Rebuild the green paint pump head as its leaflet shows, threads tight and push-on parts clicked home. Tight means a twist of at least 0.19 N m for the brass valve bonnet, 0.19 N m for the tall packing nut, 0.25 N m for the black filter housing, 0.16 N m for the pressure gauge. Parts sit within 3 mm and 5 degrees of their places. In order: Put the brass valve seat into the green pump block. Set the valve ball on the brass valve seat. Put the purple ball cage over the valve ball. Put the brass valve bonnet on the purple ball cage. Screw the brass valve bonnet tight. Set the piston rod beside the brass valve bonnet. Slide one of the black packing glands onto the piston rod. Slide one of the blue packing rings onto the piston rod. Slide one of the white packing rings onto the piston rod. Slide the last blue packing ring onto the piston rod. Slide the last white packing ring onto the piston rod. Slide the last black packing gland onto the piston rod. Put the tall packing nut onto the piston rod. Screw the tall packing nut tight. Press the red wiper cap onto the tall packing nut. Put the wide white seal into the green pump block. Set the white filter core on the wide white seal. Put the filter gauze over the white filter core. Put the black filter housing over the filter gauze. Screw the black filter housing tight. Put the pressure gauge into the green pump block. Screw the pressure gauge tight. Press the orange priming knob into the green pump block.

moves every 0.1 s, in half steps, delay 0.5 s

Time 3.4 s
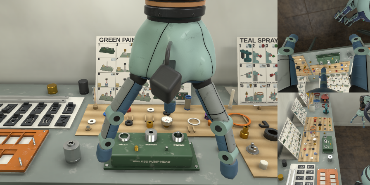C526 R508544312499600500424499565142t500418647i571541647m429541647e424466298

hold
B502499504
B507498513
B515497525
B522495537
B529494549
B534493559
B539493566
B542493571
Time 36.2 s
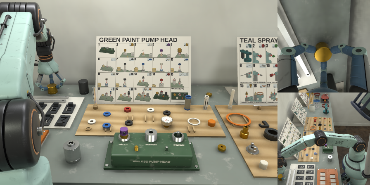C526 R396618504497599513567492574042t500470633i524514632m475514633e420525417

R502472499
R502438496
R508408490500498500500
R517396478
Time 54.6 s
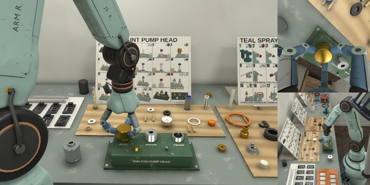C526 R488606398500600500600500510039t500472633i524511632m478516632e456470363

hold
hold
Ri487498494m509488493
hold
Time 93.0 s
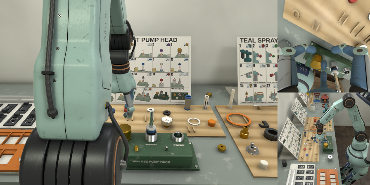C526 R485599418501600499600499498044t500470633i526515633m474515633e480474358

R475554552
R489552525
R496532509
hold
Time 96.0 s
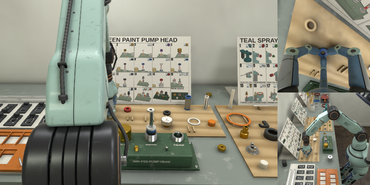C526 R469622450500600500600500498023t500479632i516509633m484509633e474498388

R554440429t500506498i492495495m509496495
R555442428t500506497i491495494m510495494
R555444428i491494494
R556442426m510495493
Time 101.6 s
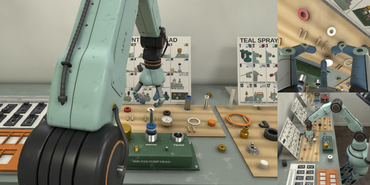C526 R512607447500600499600500498044t500470633i526515633m474515633e493492381

hold
hold
hold
hold
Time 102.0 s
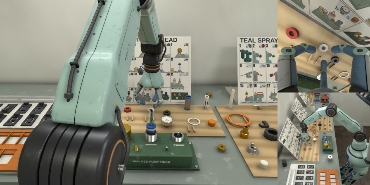C526 R513615457500600499600500498044t500470633i526515633m474515633e495502389

R498514501t500503500i495497500m504498500
R498528501
R500530500t500505500m504498500
R500522500t500505500i495497500m504497500
R500512500i495497500m504497500
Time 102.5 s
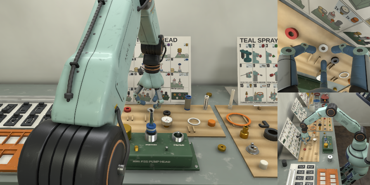C526 R513615457500600500600500498044t500470633i526515633m474515633e495501389

Rt500503500m504497500
Rt500503500i495497500m505498500
R500500500t500503500i495497500m505498500
Rt500504500i495497500m505498500
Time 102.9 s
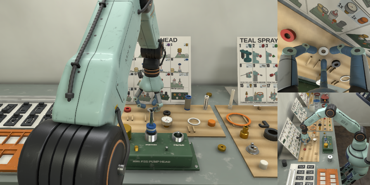C526 R512620457500600500600500498035t500474632i521512633m478513633e495504391

Rt500501500i498499500m502499500
Rt500502498i496498497m504498497
Rt500504497i493496494m507495495
Rt500507495i490494492m510494492
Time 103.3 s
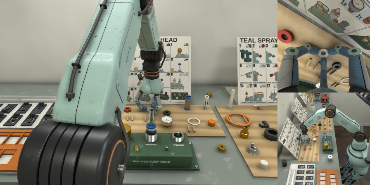C526 R512621457500600500600500498026t500477633i517510633m482510633e495505391

Rt500507496i490495493m509494493
hold
hold
R500476493
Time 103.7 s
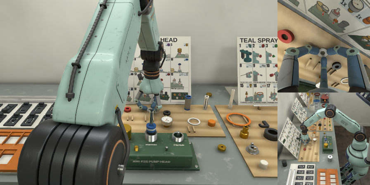C526 R512621457500600500600500498022t500478633i515509634m484510634e495505391

R498452480
R497438455
R497436435
R495436424
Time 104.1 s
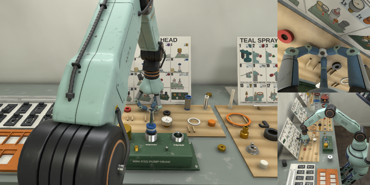C526 R512621457500600500600500498022t500478633i515508633m484510633e495505391

R495440420
R494442418
R495440415
R495440415
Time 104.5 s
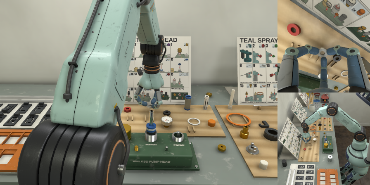C526 R512613452500600500600500498022t500478633i515508633m484510633e494497386

R496442417
R494442418
R494442418
R495444415
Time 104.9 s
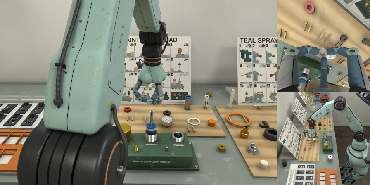C526 R511599435500600501600500498022t500478633i515508633m484510633e491482370

R494452418
R495478436
R497502455
R500508479
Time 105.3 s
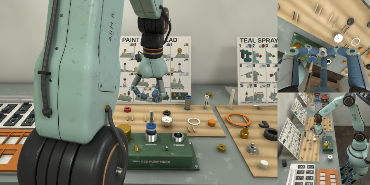C526 R510585415500600501600500498022t500478633i515508633m484510633e485469346

hold
hold
R500500500
Rm508493493
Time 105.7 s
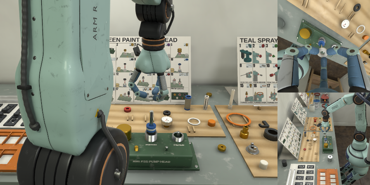C526 R509577399500600501600500498022t500478633i515508633m484510633e480465333

hold
hold
R503520501
R504538500
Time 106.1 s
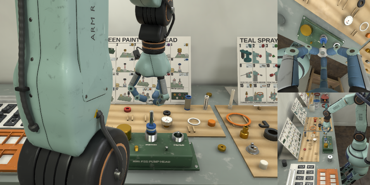C526 R509578398500600500600500498022t500478633i515508633m484510633e480465333

R504536502
R501526502
R499522498
R499524498
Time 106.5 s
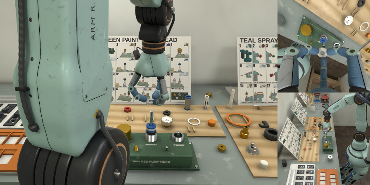C526 R509579398500600500600500498023t500478633i515508633m484509633e480465333

R500538500
R501552502
R500548500
R500532500
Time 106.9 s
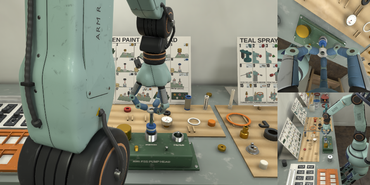C526 R510586398499600500600501498023t500478633i515508633m484509633e483466338

R500514500
hold
hold
Rt500504498i495497497m504496497
